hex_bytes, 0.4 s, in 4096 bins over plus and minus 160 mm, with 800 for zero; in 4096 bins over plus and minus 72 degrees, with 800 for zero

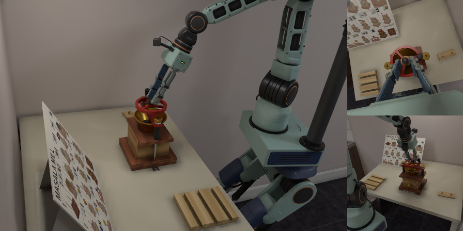R -5 539 1063, -39 91 -17, -38 0 92, 32. Camera 783, 6 50 87, 99 -11 0

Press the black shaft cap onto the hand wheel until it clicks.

8EE7ED513800800800C51
